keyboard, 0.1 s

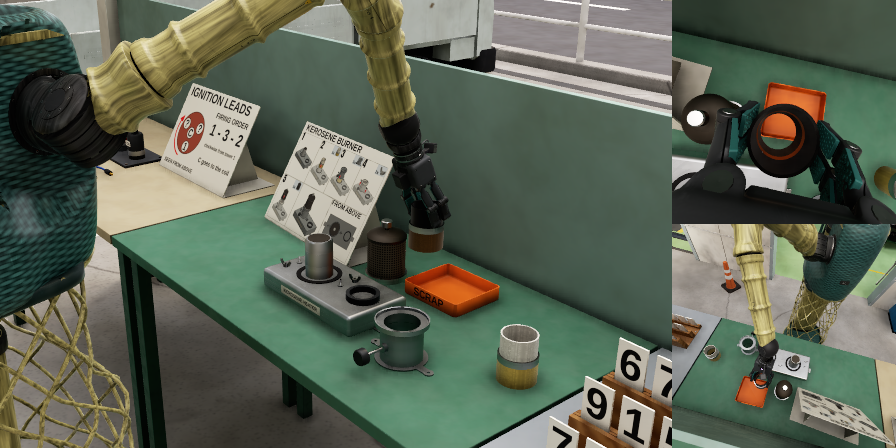R 205 697 1806, 32 93 20, 53 0 -85, 71. Base. Camera 909, 0 37 93, 100 0 0

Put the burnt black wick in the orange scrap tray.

> d13 f12 s1 e1 x10
